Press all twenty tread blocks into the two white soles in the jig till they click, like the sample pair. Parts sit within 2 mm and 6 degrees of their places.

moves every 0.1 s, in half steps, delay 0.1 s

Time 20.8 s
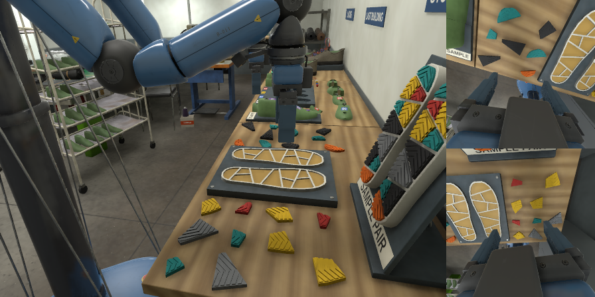C524 R528552388500600500489500401094e452517390 L526560510500600500489500401094e451525503

hold
R494502500 L496502500
R486508497 L490506500
R465524488 L472514501
R437544481 L450528500
R413558474 L432538501
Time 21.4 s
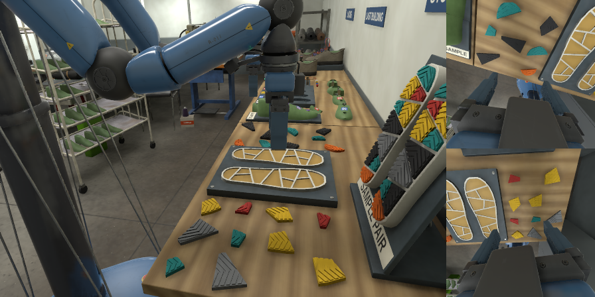C524 R523556387500600500489500401094e448520390 L522563511500600500489500401094e448527503

R399564471 L422542500
R395562469 L420540500
R397554469 L422534500
R399540471 L424526500
R401524471 L424518500
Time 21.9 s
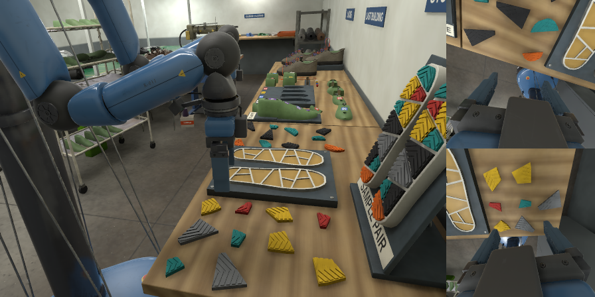C524 R495573378500600500489500401094e421533388 L501573510500600500489500401094e427535501

R399514469 L424510500
R397506469 L422502500
R399500471 L422500500
R403500471 L426500500
R419500476 L438500501
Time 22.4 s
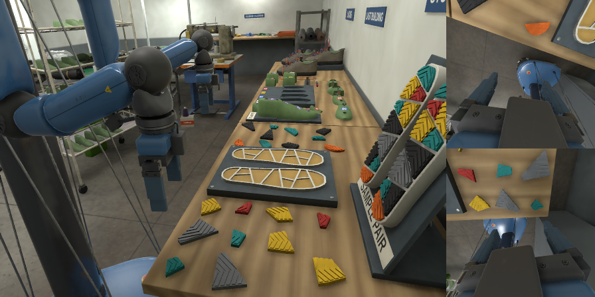C524 R467575370500600500489500401094e395537391 L479575510500600500489500401094e405537499

R439500483 L452500500
R461500488 L470502501
R480502493 L486502499
R494502496 L496500500
R500500498
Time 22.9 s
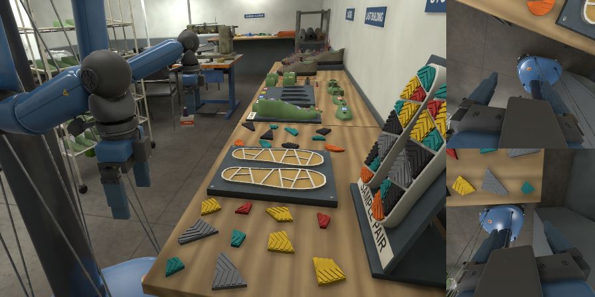C524 R454575366500600500489500401094e383537396 L470575510500600500489500401094e394537496

hold
hold
hold
B502502499
B508506496
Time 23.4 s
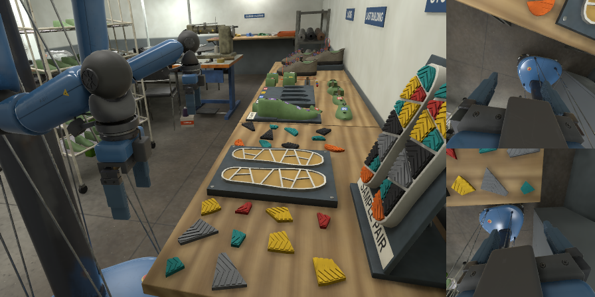C524 R454575366500600500489500401094e383537396 L470575511500600500489500401094e394537497

B515513492
B523519488
B529524485
B533527482
B536529481
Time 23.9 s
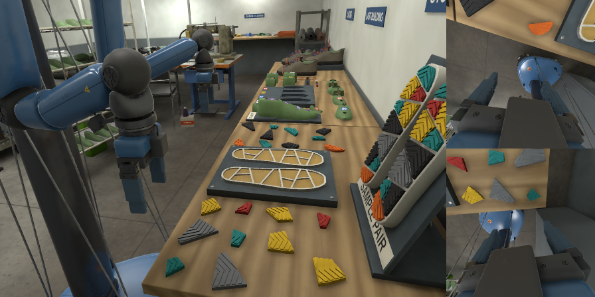C524 R465575372500600500484500401094e395537405 L487575515500600500484500401094e411537505

B537530480
B536530480
B533528481
B530524484
B525520487
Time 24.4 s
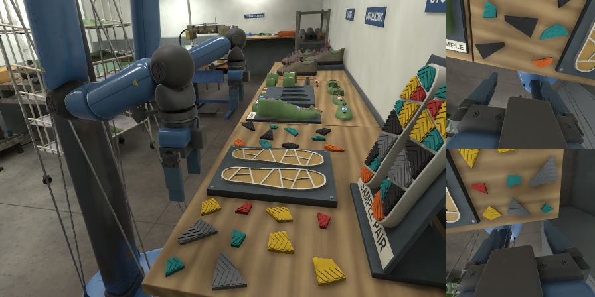C524 R479575379500600500478500403094e410537416 L512575520500600500478500403094e432537514

B519516490
B512510493
hold
hold
hold
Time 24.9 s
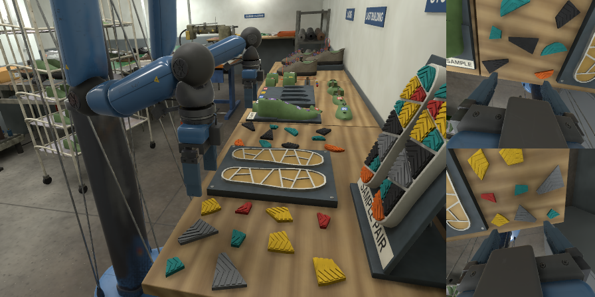C524 R486575381500600500475500403094e419537421 L522575522499600500475500403094e444537519

hold
hold
R504500504
hold
hold
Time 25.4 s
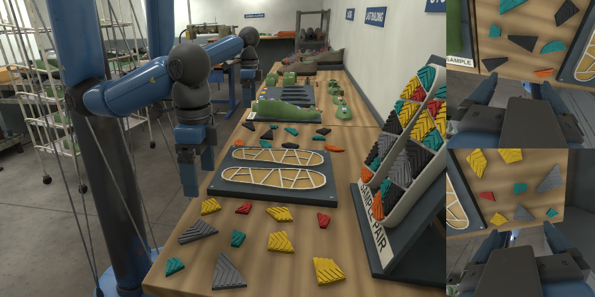C524 R485575381500600500475500403094e419537421 L521575522500600500475500403094e444537519

hold
hold
R498504500 L498504500
R500518500e500518500 L500518500e500518500
R502534500e502536500 L502534500e500536500
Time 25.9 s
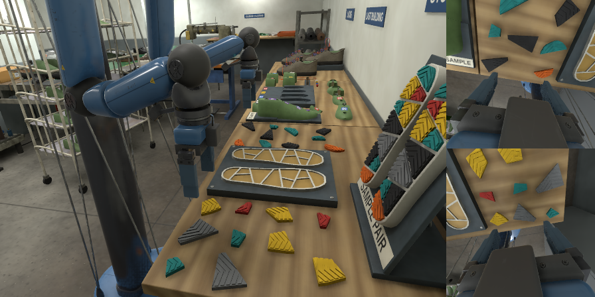C524 R485577381500600500475500403094e418538421 L521577522500600500475500403094e444538519

R502540500e500542500 L502540500e500542500
R500536500e500540500 L500536500e502540500
R498526500e500530500 L498526500e502530500
hold
R500500500 L500500500
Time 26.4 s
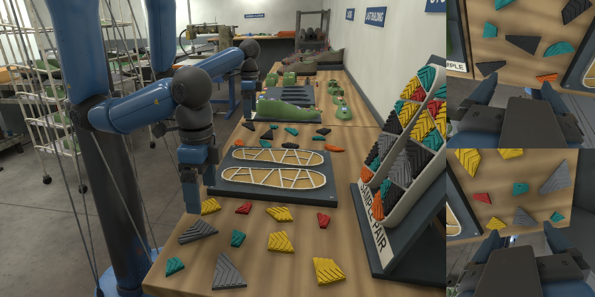C524 R485585381500600500475500403094e419547421 L521585522500600500475500403094e444547519

hold
hold
hold
L502516496500506500460
L507532487500516500460
L513546469500538500460
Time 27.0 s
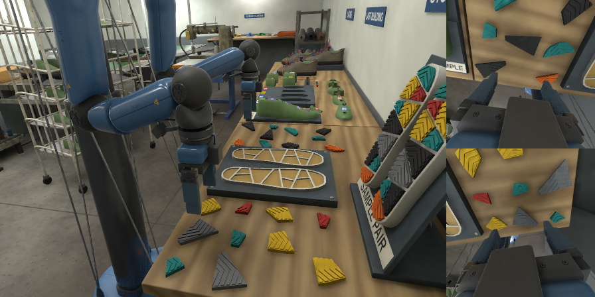C524 R485585381500600500475500403094e419547421 L521586521500600500473500404094e444546519

L522552452500560500500
L527536441500574500464
L528514437500582500500
L528504437498580500500
L527506441498574500500
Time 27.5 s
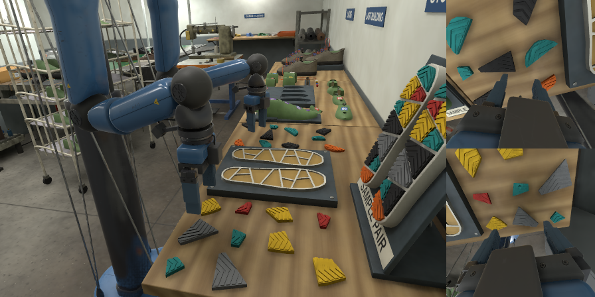C524 R485585381500600500475500403094e419547421 L528597506499600501420500440047e451547520

L521512450500562498500
L516518460500548498500
L512522475498534500500
L509522485498520500500
L503518492500510500500
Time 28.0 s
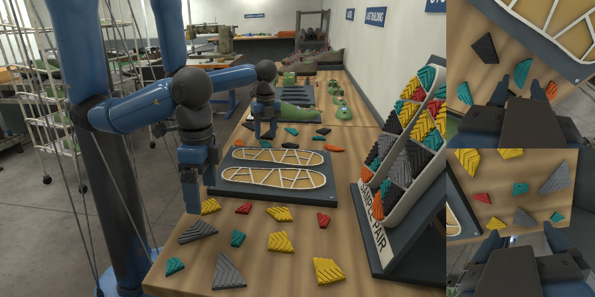C524 R485585381500600500475500403094e419547421 L533601495500600500401500484047e457547519

L500512498500504500500
L500506500
L500504500
hold
hold
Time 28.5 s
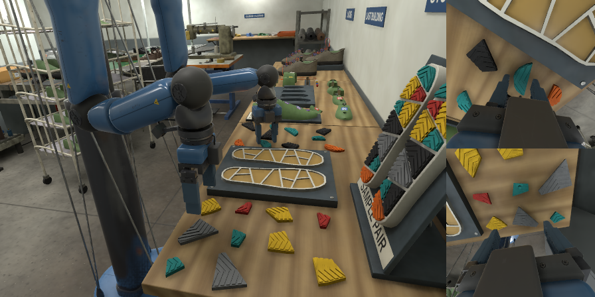C524 R485585381500600500475500403094e419547421 L533604495500600500401500487047e457547519

hold
L500504500
L500508500
L500510500
R500502500500500500461 L500510500500498500473
R502514500
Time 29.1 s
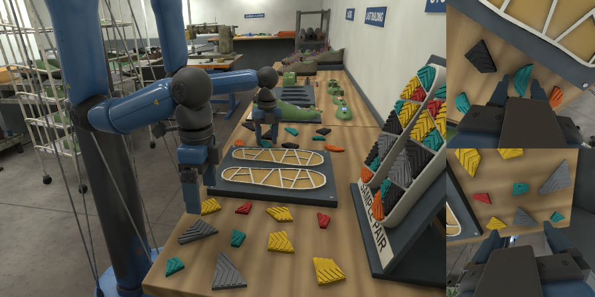C524 R485585381500600500475500403094e419547421 L533606495500600500401500487047e457547519

R504530500500502500500
R508546495500506500500 L498500500
R511552493500508500500
R515536493500508500500
R517512492500508500500
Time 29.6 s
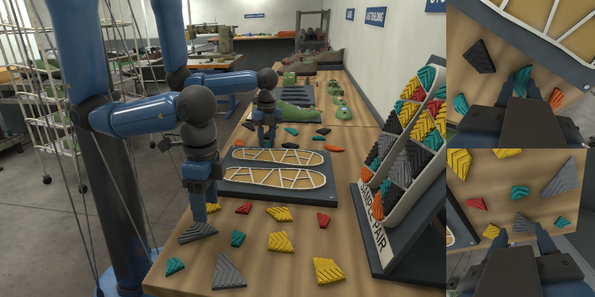C524 R487596380499600500471500404055e420547420 L533606495500600500401500486030e457547519

R517500492500510500500
R517498492500510498500 L500496500
R517500490500510498500 L500484500
R517500490500510500500 L504470496500502500500
R517498490500510500500 L516452476500510500500
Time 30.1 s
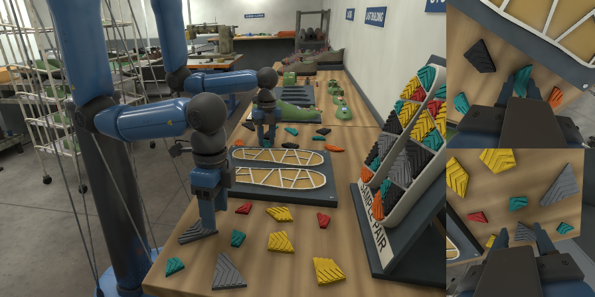C524 R491596378500600500463500407055e423547418 L533605495500600500401500486030e457547519

R517500492500510500500 L532440455500518500500
R517500492500510500500 L550458431500526500500
R519500490500510500500 L562484412500532500500
R519500490500510500500 L569496403500536500500
R517500490500508500500 L569500403498536500500
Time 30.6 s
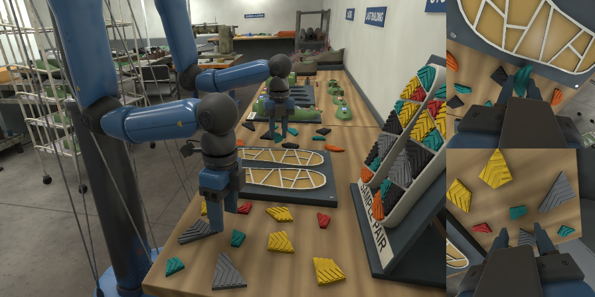C524 R497596376500600500453500412055e429547415 L546594477500600501400500510030e476544509

R515502493500508500500 L565500407498534500500
R513506493500510500500 L560500414500532498500
R513512493500508500500 L549502427500528498500
R510520495500506500500 L541504442498522500500
R506522497 L529506463498514500500
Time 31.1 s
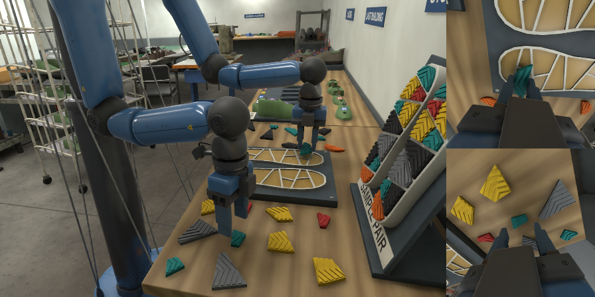C524 R501599373500600500446500416055e433547413 L562595454500600501408499539030e495534494

R504520500 L516506478498508498500
R502516500 L507504489500504498500
R500512500 L502502496
R500508500 L500502500
R500502500500502500500
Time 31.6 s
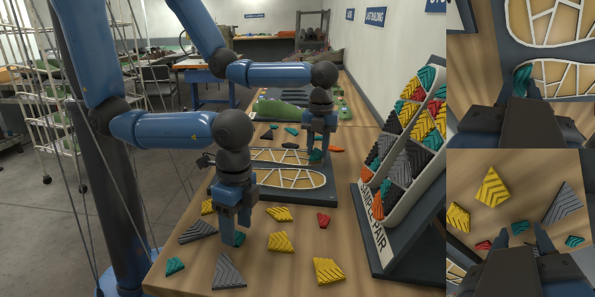C524 R502604373500600500445500416055e433547413 L565596449500600500410500544031e498532492

R500500500
hold
hold
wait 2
R500504502 L500502500
R500510502 L500506500500502500500
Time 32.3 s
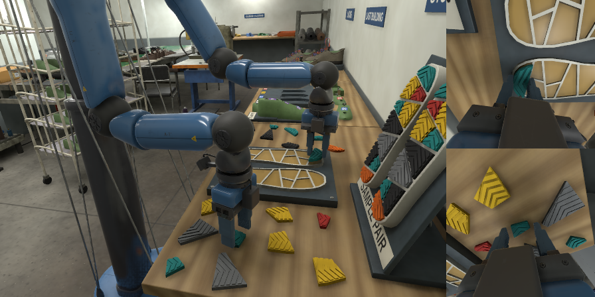C524 R502604373500600500445500417055e433547413 L565596449500600500410500544031e498532492

R500510502 L500508500
R500508500500498500473 L500508500
R498506500 L500506500
R498502498 L498506500
L498506500
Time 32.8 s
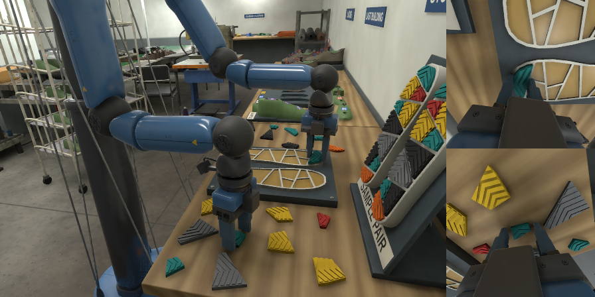C524 R502606373499600500445500416051e433547413 L565598449500600500411500545031e498532492

L498508500
L498516502
L497528506
L495538509
L493548511
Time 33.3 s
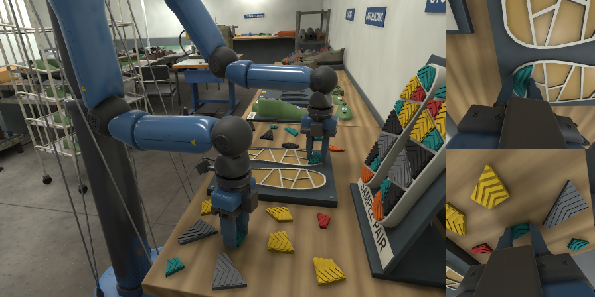C524 R501606373500600500445500416038e433547413 L565600449501600500411501545031e499532492

R506498499 L493548511
R508494499 L493546509
R508484499 L495534507
R508476499 L496522504
R506470499 L498510502
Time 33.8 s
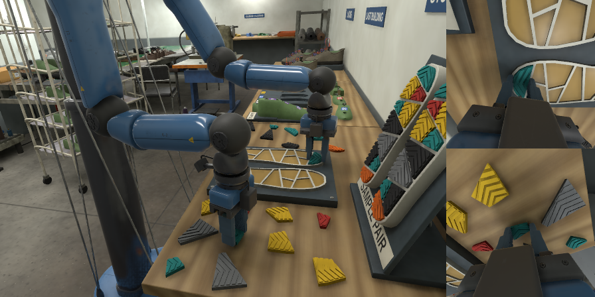C524 R501604373500600500445500416038e433547413 L565600449502600499411502545032e498532492

R504470500 L498502502502500504510
R502478500 L500498500502500502507
R500488500
L498498500
hold
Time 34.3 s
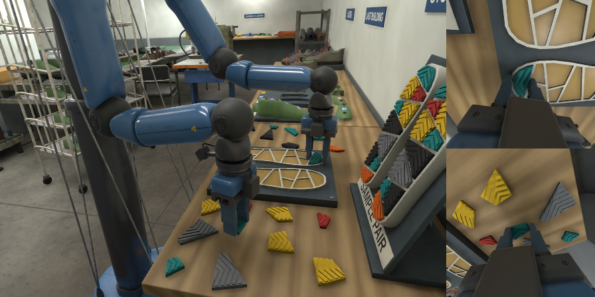C524 R502598373499600500445500416038e433547412 L565600449500600500411500545042e498532492

hold
hold
hold
hold
R505492510 L500490502
R516486523 L499484506500500500533
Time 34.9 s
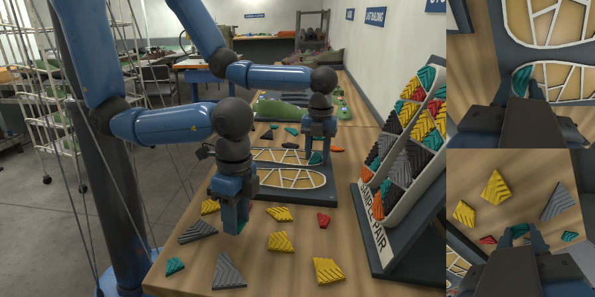C524 R502598373499600500445500416038e433547412 L565599449500600500411500545039e498532492

R539484549 L491482527500504500500
R562486576500498500500 L483484554500508500500
R576490597500496500500 L478490582500510500500
R583496607502496498500 L472498605500512500500
R580500605502496498500 L468504610500514502500
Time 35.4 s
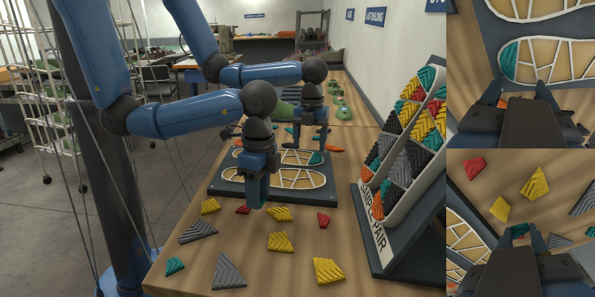C524 R520594395499600500447499415038e442546412 L560595466501600500414501552072e489540503

R576502597 L469508601500514502500
R564504580502498500500 L474516585500512500500
R550504564 L478524568502510500500
R536506543 L486526546502506500500
R523506526 L493524527502504500500
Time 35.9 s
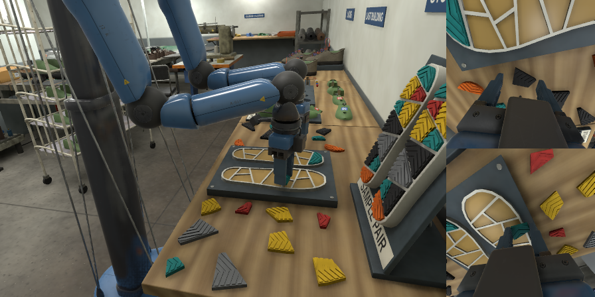C524 R535595415499600500449500414038e455544415 L554600487500600500420500560072e479544512

R509504511500498498500 L495518513
R502502504 L498514504500500500500
R500502500500500500500 L500508502
hold
R500500500 L500500500
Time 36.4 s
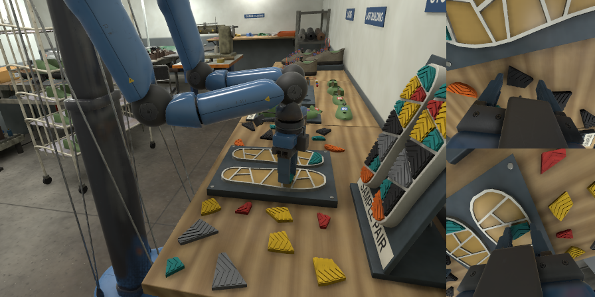C524 R537596417500600500449500414040e457543415 L553604490500600500421500561072e477545513

hold
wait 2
R498502500 L498504500
R498506500 L498510500
R500508500 L498512500
R500508500 L500510500500500500473
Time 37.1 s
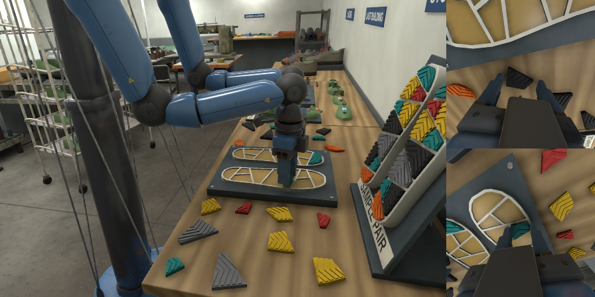C524 R537597417500600500449500414040e457543415 L553605490500600500421500561072e477545513

R500506500
R498506500
R500506500 L500500498
R500508500
R498516498
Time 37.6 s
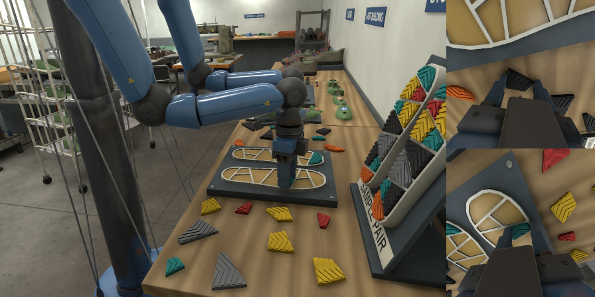C524 R537600417500600500449500414040e457543415 L553606490500600500421500561055e477545513

R494524499
R492534497 L502500500
R491542495 L504500500
R491542495 L504498500
R491540495 L506494497
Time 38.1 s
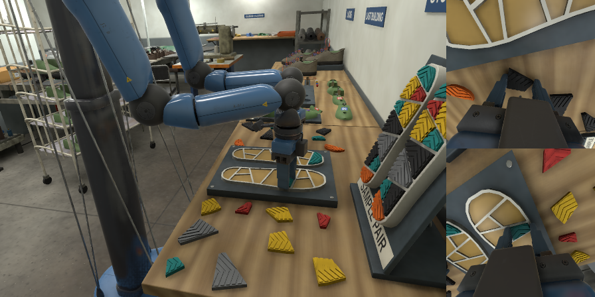C524 R537600417502600500449501414040e457543415 L553606490500600500421500561054e477544513

R494530497 L506486495
R496518498 L506474495
R498508500 L504470498
R500500500500500504510 L502470500
R500498500500500502507 L500478500
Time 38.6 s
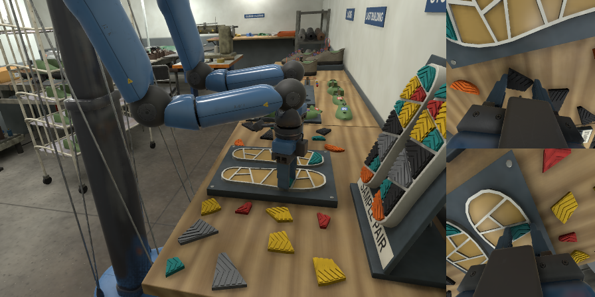C524 R537600417500600500449500414040e457543415 L553599490500600500421500561054e477545513

R500496500 L500488500
hold
hold
hold
hold
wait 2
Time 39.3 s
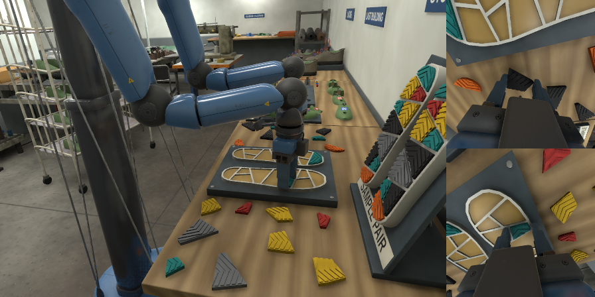C524 R537599417500600500449500414047e457543415 L553598490500600500421500561054e477545513

R498492498 L493492493500498500500
R499484494500502500517 L484486479500494500500
R501482472500512500500 L465484453500484500500
R505484445500526500500 L447486427500476500500
R508490415500540500500 L433492410500472500500
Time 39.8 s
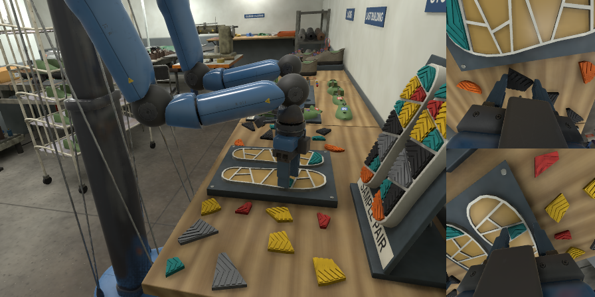C524 R537596411500600500441500420064e458543414 L546595480500600500414500551054e473545512

R510496391500550500500 L428496402500470502500
R511500380500556500500 L426500399498470502500
R512500378500556500500 L426500399498468500500
R512500378498556500500 L426500401498468500500
R511500380498556500500 L426500401498468500500
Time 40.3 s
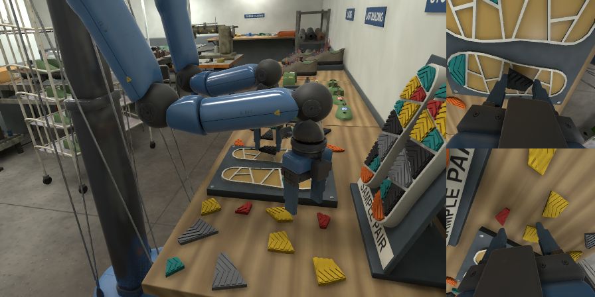C524 R540596382500600501411500455064e463540406 L528594455501600501404500527054e469546508

R509502387500554500500 L428502402498470502500
R510506395500550500500 L433502410498472502500
R510514411498540500500 L447502425500476500500
R507520429498532500500 L458506440500482500500
R505524451498522500500 L470506459498488502500
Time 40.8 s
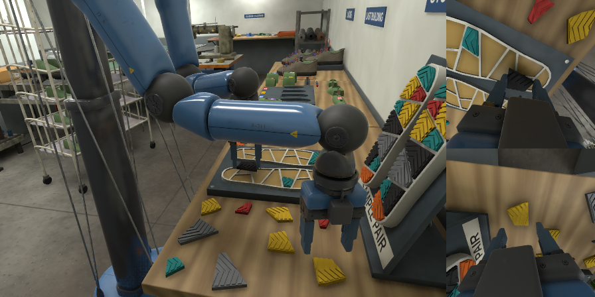C524 R543598353500600501400500499064e472533392 L510595431501600501400501501054e468544500

R503522472498514498500 L482506476498492502500
R501518488 L491504489
R500514498500502500500 L496502496500498500500
R500508500
hold
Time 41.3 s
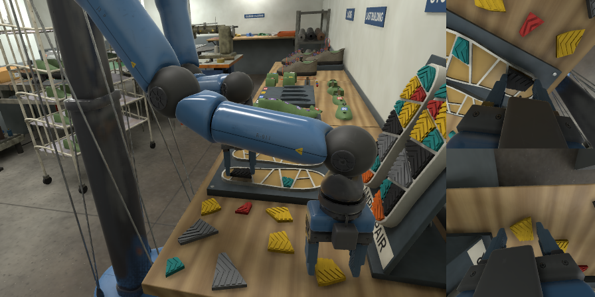C524 R543604347500600501400500509064e476529387 L507596426500600500400500495055e469543496

hold
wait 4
R500500502
hold
L500500500
R500498500
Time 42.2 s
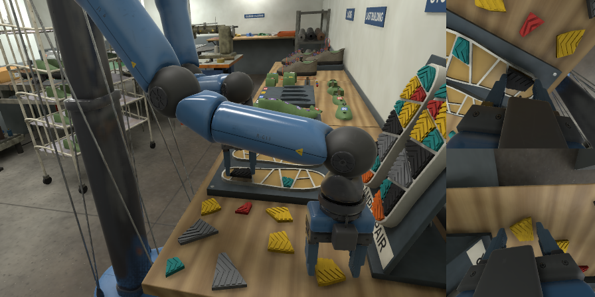C524 R543604347500600500400500509064e476529387 L507596426500600500400500495056e469543496

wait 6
R500504500 L500504500
R500510500 L500506502
R500512500 L500506502
R500510500500500500473 L500508500
L500508500
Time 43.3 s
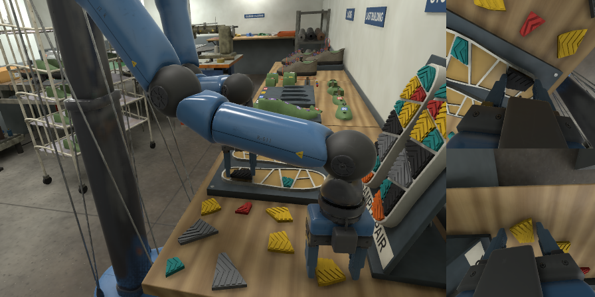C524 R544606347500600500400500509064e477528387 L507598426500600500400500495056e469543496

R498500500 L500506500
L500506500
L500508500
L498514502
L497522506
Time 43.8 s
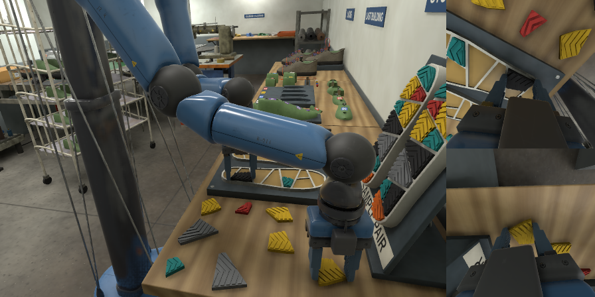C524 R543606347500600500400500509047e477529387 L507599426500600500400500495056e469543496

L497530508
L497536508
R502500498 L497538508
R504494498 L497534508
R504484498 L497526506
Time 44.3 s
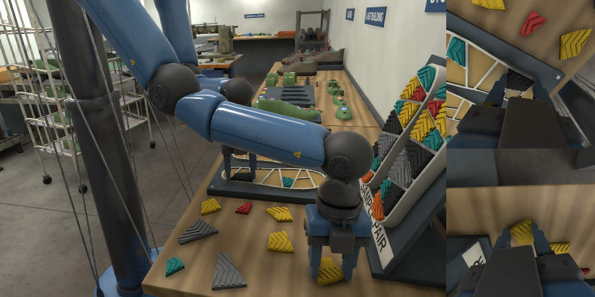C524 R543605348500600500400500509046e476529387 L507600426501600499400501496056e468543497

R504476498 L498516504
R502472500 L498508502
R500470500 L498500500502500502510
R500478500 L500498500502500502507
R500488500
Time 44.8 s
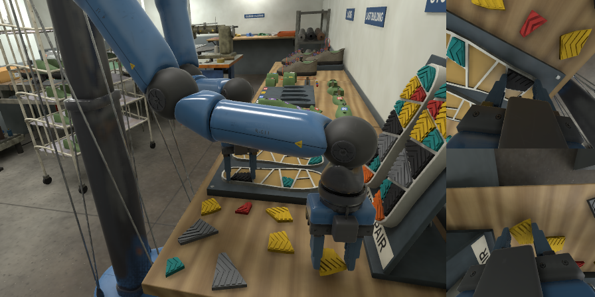C524 R543598347500600500400500509046e475530388 L507600426501600499400500496056e468544497

hold
hold
hold
hold
hold
R499492508500494500500 L500492502
